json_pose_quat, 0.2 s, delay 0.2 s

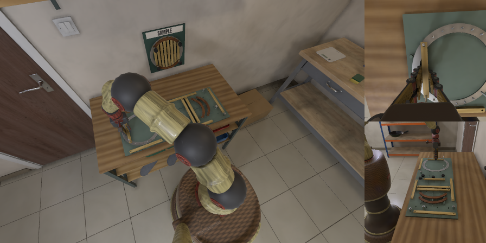R 609 316 36, 1 1 -100, -2 -100 -1, 17. Camera 41 168 938, 46 -21 -86, -41 -91 1
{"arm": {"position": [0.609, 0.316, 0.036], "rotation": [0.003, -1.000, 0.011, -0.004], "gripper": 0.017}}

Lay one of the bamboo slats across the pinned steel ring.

{"arm": {"position": [0.610, 0.316, 0.036], "gripper": 0.032}}
